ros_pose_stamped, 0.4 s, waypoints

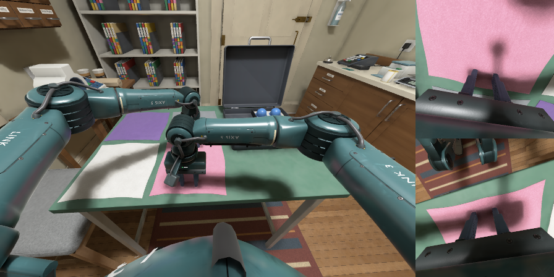R 365 94 13, -1 0 -100, -9 100 0, 34. L 548 113 13, 0 -1 -100, -10 99 -1, 33. Base. Head 6 40. Camera 113 8 419, 76 7 -64, 10 -100 0
right_pose: {position: {x: 0.3654, y: 0.0939, z: 0.0134}, orientation: {x: 0.045, y: -0.999, z: 0.000, w: 0.005}}
right_gripper: {position: 0.0340}
left_pose: {position: {x: 0.5477, y: 0.1128, z: 0.0135}, orientation: {x: 0.052, y: -0.999, z: 0.003, w: 0.001}}
left_gripper: {position: 0.0335}
base: {forward: 0.0000, left: 0.0000, turn_left: 0.000}
head: {pan: 0.098, tilt: 0.701}

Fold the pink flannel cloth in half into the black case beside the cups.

right_pose: {position: {x: 0.3655, y: 0.0939, z: 0.0104}, orientation: {x: 0.045, y: -0.999, z: 0.001, w: 0.004}}
right_gripper: {position: 0.0280}
left_pose: {position: {x: 0.5477, y: 0.1126, z: 0.0100}, orientation: {x: 0.052, y: -0.999, z: 0.001, w: -0.002}}
left_gripper: {position: 0.0285}
base: {forward: 0.0000, left: -0.0001, turn_left: 0.000}
